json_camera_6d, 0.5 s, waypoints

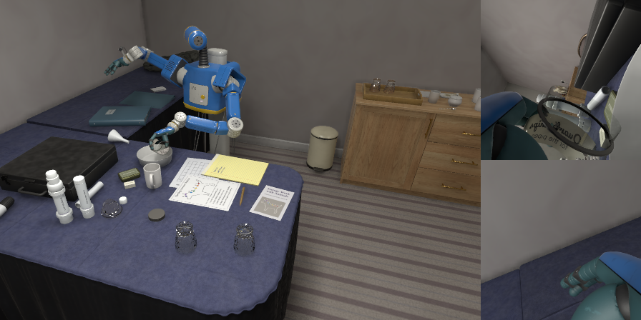R -856 -569 2119, -56 80 -21, -63 -25 74, 96, tips 15 -12 123, 21 106 124, 4 106 125. L -447 -59 1782, -5 97 -22, 76 18 63, 62, tips 16 -9 124, 21 -84 125, 4 -87 125. Base. Camera 1821, 2 -86 -51
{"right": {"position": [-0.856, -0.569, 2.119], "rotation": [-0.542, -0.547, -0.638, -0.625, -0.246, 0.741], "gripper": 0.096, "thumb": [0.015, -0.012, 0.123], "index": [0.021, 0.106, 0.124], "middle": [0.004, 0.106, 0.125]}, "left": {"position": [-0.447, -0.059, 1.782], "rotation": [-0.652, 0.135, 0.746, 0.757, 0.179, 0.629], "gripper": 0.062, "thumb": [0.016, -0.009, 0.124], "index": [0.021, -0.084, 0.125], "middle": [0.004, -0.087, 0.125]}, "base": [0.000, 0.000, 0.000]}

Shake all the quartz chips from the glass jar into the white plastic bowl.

{"right": {"position": [-0.856, -0.569, 2.119], "rotation": [-0.541, -0.548, -0.638, -0.625, -0.246, 0.741], "gripper": 0.096, "thumb": [0.015, -0.012, 0.123], "index": [0.021, 0.106, 0.124], "middle": [0.004, 0.106, 0.125]}, "left": {"position": [-0.451, -0.061, 1.775], "rotation": [-0.503, 0.298, 0.811, 0.864, 0.134, 0.486], "gripper": 0.047, "thumb": [0.018, -0.044, 0.117], "index": [0.020, -0.062, 0.122], "middle": [0.004, -0.074, 0.123]}, "base": [0.000, 0.001, 0.000]}
